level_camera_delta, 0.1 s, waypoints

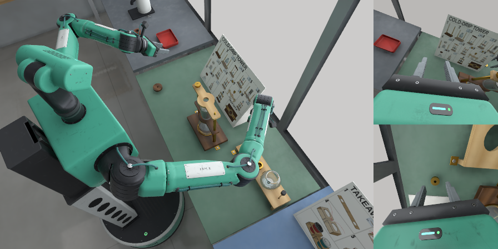R 268 1152 632, 1 100 0, -78 0 -62, 52. L -188 865 928, 62 64 46, 60 -1 -80, 46. Base. Camera 1215, -7 87 49, 100 8 0

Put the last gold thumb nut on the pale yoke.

R500500500500500499500 L500500499500501501500 B500499501
